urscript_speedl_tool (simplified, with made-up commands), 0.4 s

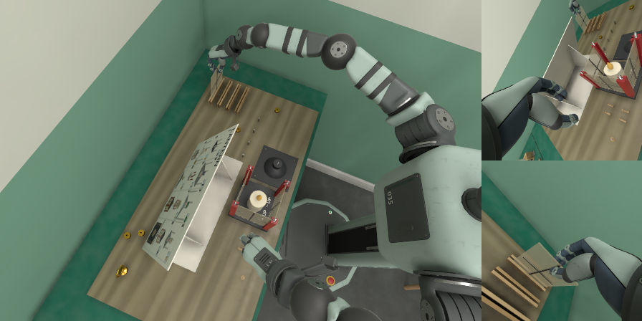R -31 729 678, -1 100 0, -93 -1 38, 8, tips 13 29 105, 20 50 106, 5 49 106, -8 34 55. L 88 590 16, -1 100 0, 68 0 -73, 39, tips 13 -14 104, 20 -66 105, 6 -66 105, -8 -34 55. Base. Camera 880, 8 92 38, 100 -8 0

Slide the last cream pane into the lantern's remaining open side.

right: speedl(in_tool([0.000, 0.000, 0.002, 0.00, 0.00, 0.00]), a=5)
right: rq_move(255)
right: set_thumb([0.003, 0.024, -0.007])
right: set_index([-0.002, -0.015, -0.004])
right: set_middle([0.000, -0.015, -0.004])
right: set_ring([0.000, 0.000, 0.000])
left: speedl(in_tool([0.000, 0.000, 0.000, 0.00, 0.00, 0.00]), a=5)
left: rq_move(130)
left: set_thumb([0.000, 0.000, 0.000])
left: set_index([0.000, 0.000, 0.000])
left: set_middle([0.000, 0.000, 0.000])
left: set_ring([0.000, 0.000, 0.000])
set_base([0.000, 0.000, 0.000])
